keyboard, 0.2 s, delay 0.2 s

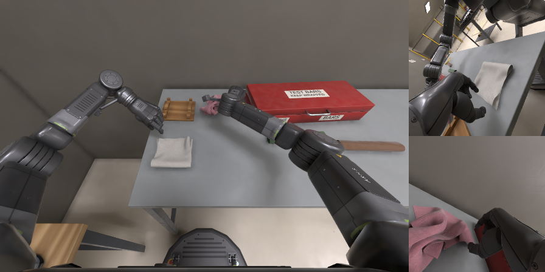R 148 479 628, 22 87 45, 29 -50 82, 23, tips 15 21 125, 16 73 125, 6 43 74, -10 40 66, -21 39 59. L -197 463 417, 20 98 8, -86 14 50, 24, tips 15 -20 124, 15 -74 126, 7 -43 74, -10 -40 66, -21 -39 59. Base. Head 0 49. Camera 1398, 0 77 64, 100 0 0

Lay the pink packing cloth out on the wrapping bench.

R> d1 z2 ring 0 0 -1
